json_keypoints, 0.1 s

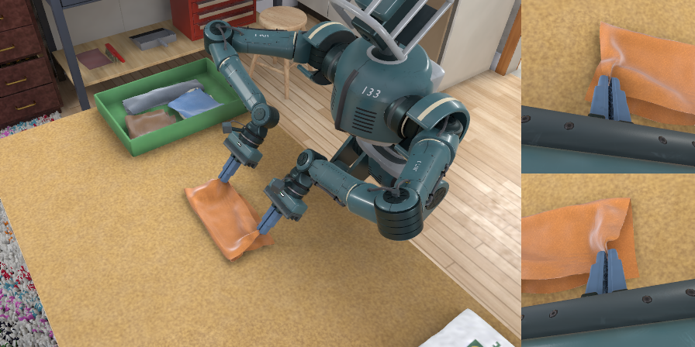R 450 -115 47, 66 3 -75, 6 -100 1, 3. L 450 101 44, 66 1 -75, 0 -100 -1, 3. Base. Camera 871 787 999, -37 -62 -69, -86 51 1
{"right": {"points": [370.5, -118.6, 136.8, 449.2, -103.1, 46.8, 450.5, -125.9, 47.0]}, "left": {"points": [370.6, 99.7, 134.8, 449.7, 89.2, 44.4, 449.6, 111.8, 44.5]}, "base": [0.0, 0.0, 0.000]}

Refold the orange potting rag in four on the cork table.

{"right": {"points": [369.5, -117.6, 135.8, 448.1, -101.3, 45.8, 449.6, -125.7, 46.0]}, "left": {"points": [369.4, 99.8, 133.6, 448.6, 88.4, 43.4, 448.5, 112.7, 43.5]}, "base": [0.0, 0.1, 0.000]}
